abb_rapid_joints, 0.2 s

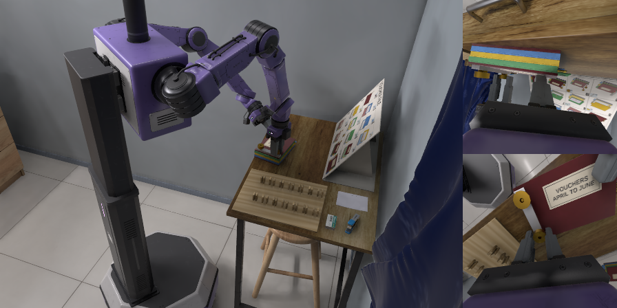R joints 113 -8 8 89 -3 -28 102, 499 -151 63, 0 0 -100, 97 25 0, 25. L joints 83 0 23 54 79 -49 -128, 578 -41 56, 17 -86 -49, 98 18 1, 0. Torso joints 813. Base. Camera -339 -1093 992, 44 66 -61, 84 -54 1
T_ROB_R: MoveAbsJ [113.2,-7.8,8.0,89.3,-2.9,-28.1,102.1], vmax, fine, tool0;
T_ROB_R: g_MoveTo 24.8;
T_ROB_L: MoveAbsJ [82.8,0.2,23.1,53.8,78.8,-48.7,-127.9], vmax, fine, tool0;
T_ROB_L: g_MoveTo 0.0;
Set_torso [812.5];
Set_base [0.0,0.0,0.0];

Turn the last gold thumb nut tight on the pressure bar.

T_ROB_R: MoveAbsJ [113.5,-10.3,5.8,89.1,4.6,-27.9,113.1], vmax, fine, tool0;
T_ROB_R: g_MoveTo 0.0;
T_ROB_L: MoveAbsJ [82.2,-0.4,22.5,52.9,78.4,-48.5,-127.1], vmax, fine, tool0;
